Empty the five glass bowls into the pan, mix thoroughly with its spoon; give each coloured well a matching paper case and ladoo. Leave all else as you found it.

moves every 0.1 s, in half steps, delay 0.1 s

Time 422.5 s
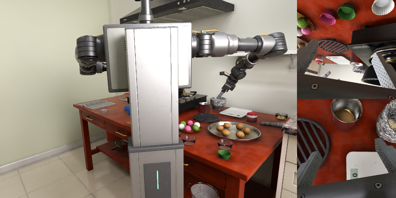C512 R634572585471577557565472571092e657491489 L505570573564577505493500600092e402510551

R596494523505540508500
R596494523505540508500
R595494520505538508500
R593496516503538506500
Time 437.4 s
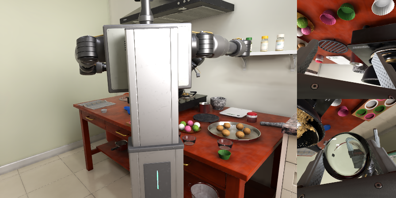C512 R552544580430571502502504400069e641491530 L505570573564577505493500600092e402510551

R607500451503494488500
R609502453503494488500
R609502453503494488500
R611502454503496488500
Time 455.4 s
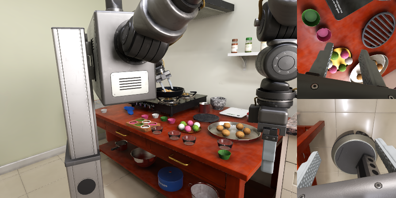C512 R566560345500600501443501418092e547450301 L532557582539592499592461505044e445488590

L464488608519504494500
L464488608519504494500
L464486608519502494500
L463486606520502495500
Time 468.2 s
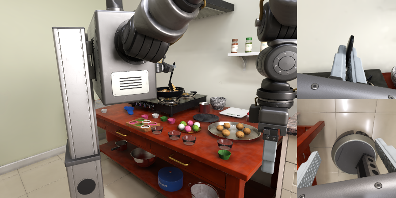C512 R566560345500600501443501418092e547450301 L551519648573500569565532431005e441495589

L406498514
L410500491
L416500475
L432500451
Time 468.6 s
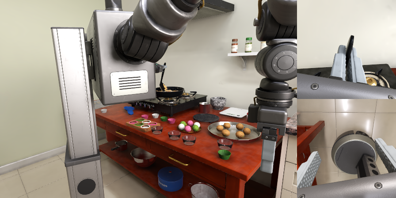C512 R566560345500600501443501418092e547450301 L532519647572500569565532431005e425492586

L450500432
L470500418
L489500412
L511502410
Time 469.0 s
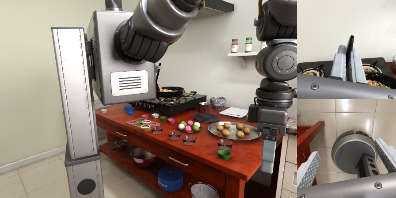C512 R565559345500600501443501418092e547450301 L525519631572500569565532431005e417489583

L531500413
L549500424
L561500437
L566502465
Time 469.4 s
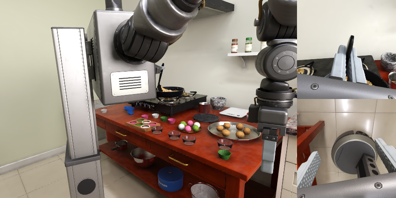C512 R566560345500600501443501418092e547450301 L533519615573500569565532431005e427494586

L564504498e558514512
L547502541
L524500576
L507502581
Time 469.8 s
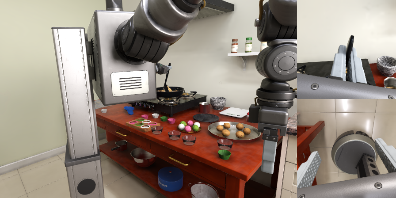C512 R566560345500600501443501418092e547450301 L544519622572500569565532431005e434495588

L501500568
L499500540
L500502514
hold
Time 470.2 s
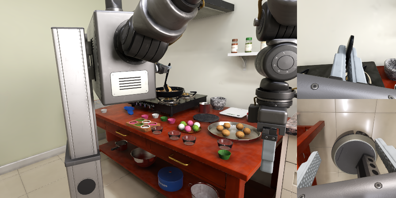C512 R566560345500600501443501418092e547450301 L544520631573500569565532431005e434494588

hold
hold
L499500501
hold
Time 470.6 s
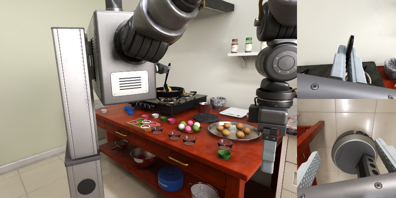C512 R566560345500600501443501418092e547450301 L544520631573500569565532431005e434494588

hold
hold
hold
hold
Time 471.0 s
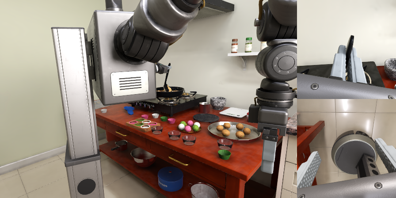C512 R566560345500600501443501418092e547450301 L544520631573500569565532431005e434494588

hold
hold
hold
hold
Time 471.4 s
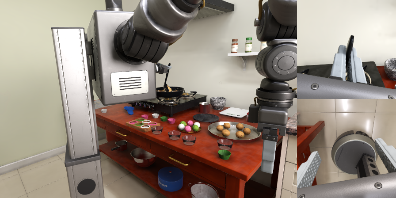C512 R566560345500600501443501418092e547450301 L544520631573500569565532431005e433494588

hold
hold
hold
hold
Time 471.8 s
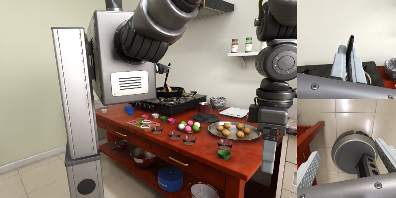C512 R566560345500600501443501418092e547450301 L544520631573500569565532431005e433494588

hold
hold
hold
hold
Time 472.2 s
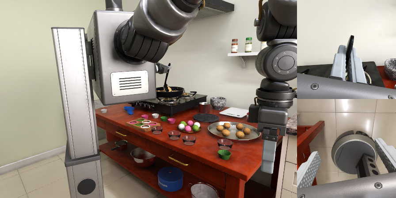C512 R566560345500600501443501418092e547450301 L544520631573500569565532431005e434494588

hold
hold
hold
hold
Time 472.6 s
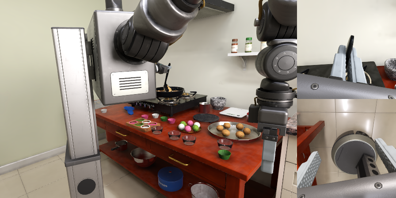C512 R566560345500600501443501418092e547450301 L544520631573500569565532431005e434494588

hold
hold
hold
hold
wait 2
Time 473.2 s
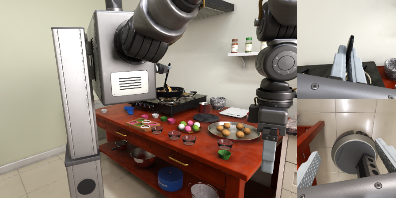C512 R566560345500600501443501418092e547450301 L544520631573500569565532431005e434494588

hold
hold
L508498523
L517496547
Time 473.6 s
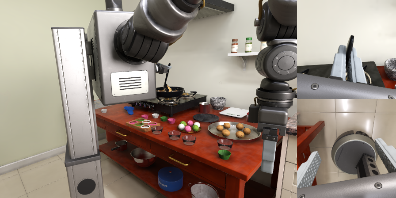C512 R566560345500600501443501418092e547450301 L544519632573500569565532431005e434494588

L526496572
L523498583
L491496569
L452498542
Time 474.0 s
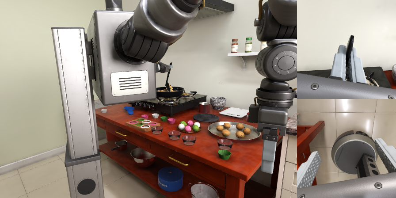C512 R566560345500600501443501418092e547450301 L547519648573500569565532431005e438495588

L422496513
L411496487
L421498462
L437502441
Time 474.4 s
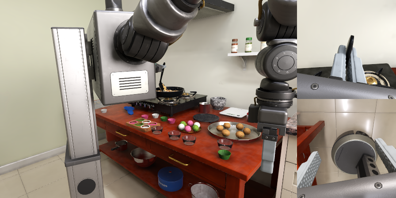C512 R565559345500600501443501418092e547450301 L529518645572500569565532431005e424492585

L457502425
L476500416500502500500e468498486
L499498411
L518498411
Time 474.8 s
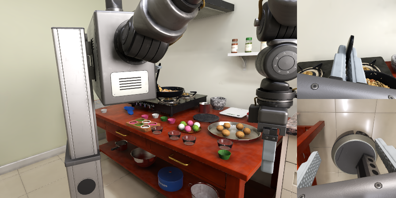C512 R565560345500600501443501418092e547450301 L525518629573500569565532431005e416490583

L539502416
L553502425
L570500440
L579500459
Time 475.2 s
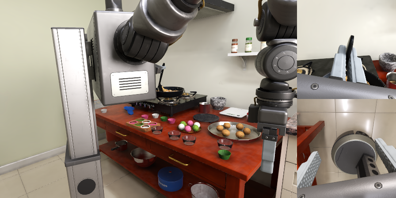C512 R566560345500600501443501418092e547450301 L535519614573500568565532431005e428494587

L587500482
L580500507
L541502541
L495504571
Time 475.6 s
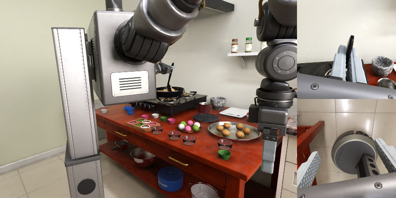C512 R566560345500600501443501418092e547450301 L550519615573500568565532431005e441497589

L465502588
L456500596
L461500599
L469500598
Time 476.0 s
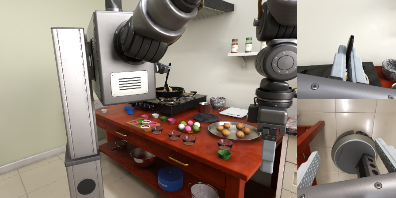C512 R565559345500600501443501418092e547450301 L543519634573499568565531431005e432494588

L469498587
L461496572
L442498529
L430498484
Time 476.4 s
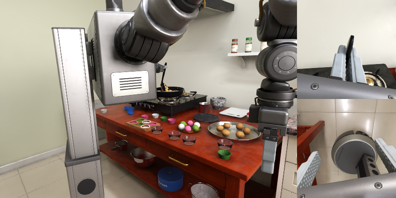C512 R566560345500600501443501418092e547450301 L535519648573500568565531430005e427493586

L437498444
L457500422
L480500412e471498489
L500500409e493506496
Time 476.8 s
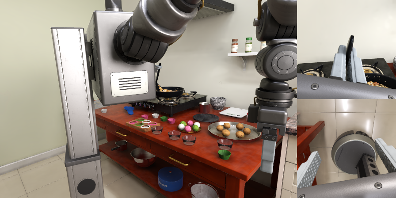C512 R565560345500600501443501418092e547450301 L525519634573500568565532431005e417490583

L520498410e515510505
L537498416
L555502427
L568500441
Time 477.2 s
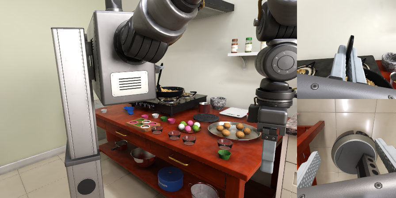C512 R565560345500600501443501418092e547450301 L531518617573500568565532431005e424493585

L581500460
L587500482
L589500507e578508510
L581500528e563496506
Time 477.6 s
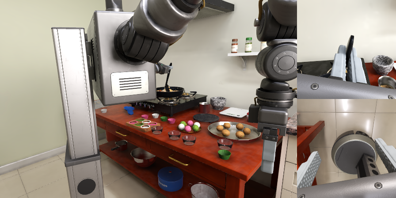C512 R566560345500600501443501418092e547450301 L549519612573500568565532431005e442497589

L559500546
L529502558
L481502562
L439502557
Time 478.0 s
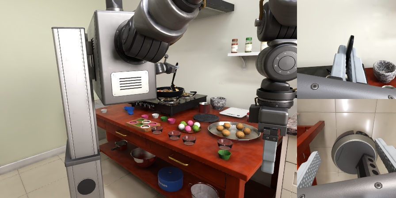C512 R566560345500600501443501418092e547450301 L556519623573500568565532431005e445496589

L426502547
L439500535
L468500519
L490500507
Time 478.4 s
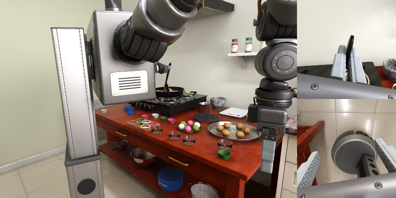C512 R565559345501600501443501418092e547450301 L544519631573500568565532431005e433494588

hold
hold
hold
hold
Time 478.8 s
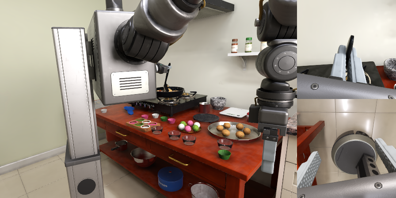C512 R566560345500600501443501418092e547450301 L544519631573500568565532431005e433494588

hold
hold
L484500518
L465500538
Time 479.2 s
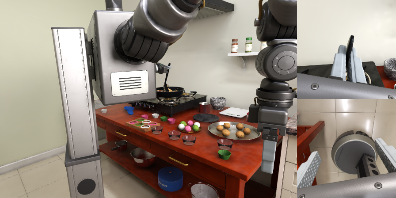C512 R566560345500600501443501418092e547450301 L543519632573500568565532431005e432493588

L443500556
L432498559
L434498532
L444498493
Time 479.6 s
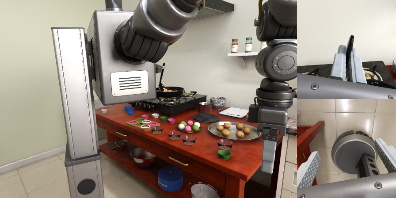C512 R565559345500600501443501418092e547450301 L530519642573500568565531431005e422491585

L461498449
L478498421
L503498412
L523500413
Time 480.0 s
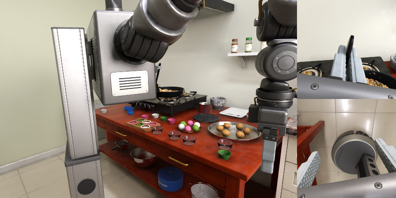C512 R565560345500600501443501418092e547450301 L525518628573500568565532431005e417490583

L542502419
L558500427
L572500446
L582500464e594518521
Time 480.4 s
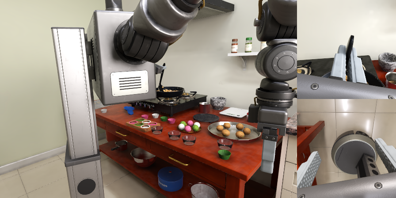C512 R566560345500600501443501418092e547450301 L536519613573500568565532431005e430495587

L588500489e587514514
L589496510e576506511
L581502534e558502506
L572498550e545490501
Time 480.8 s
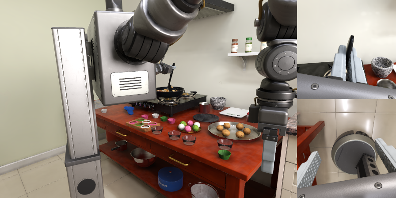C512 R566560345500600501443501418092e547450301 L554519615573500568565532431005e446496589

L556500568
L536500573
L491504561
L445504538
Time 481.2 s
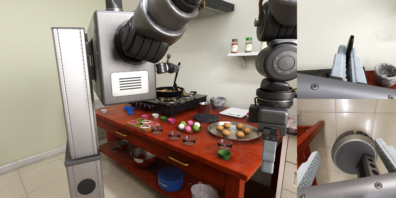C512 R566560345500600501443501418092e547450301 L562519628573500568565532431005e450495589

L410504521
L398500511
L395500511
L399500515
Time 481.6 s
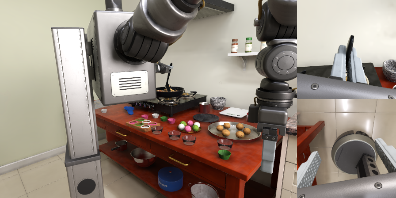C512 R565559345500600501443501418092e547450301 L542519631573500568565532431005e432493587

L405496515
L412496509
L450496473
L494498435
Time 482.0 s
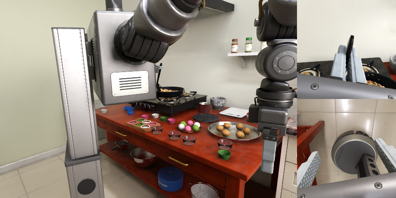C512 R565559345500600501443501418092e547450301 L525519631573500568565532431005e417491583

L527500417
L548500419
L566502433
L575500451
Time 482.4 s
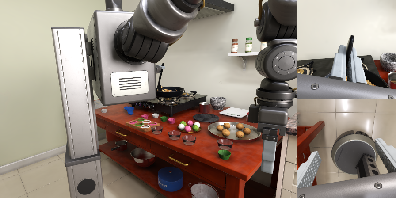C512 R566560345500600501443501418092e547450301 L533519615573500568565532431005e426494586

L583500474e593518520
L588500494e587508514
L587498517e575496509
L579500538e555498506
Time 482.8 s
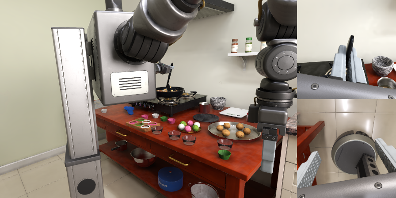C512 R566560345500600501443501418092e547450301 L551519613573500568565532431005e444496589

L566500556e540492501
L553500571e530496502
L531498583e518490502
L510502587e503494500
